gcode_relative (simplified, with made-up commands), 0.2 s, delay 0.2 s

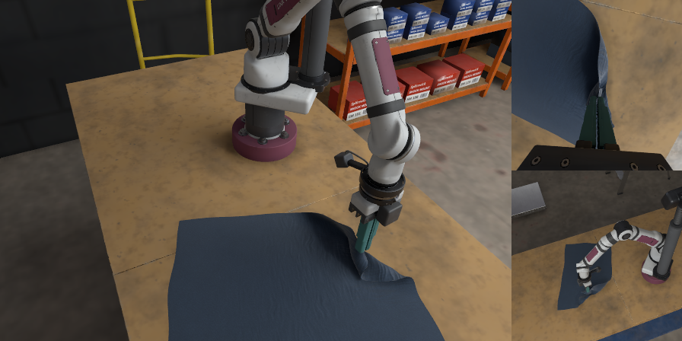R 306 294 56, -1 1 -100, -77 64 1, 2. Camera 811 254 646, -71 -24 -66, -33 94 1

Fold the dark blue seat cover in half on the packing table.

G91 G1 X32.5 Y-21.6 Z9.9 A0.1 B-0.3 C-6.9 S0.0
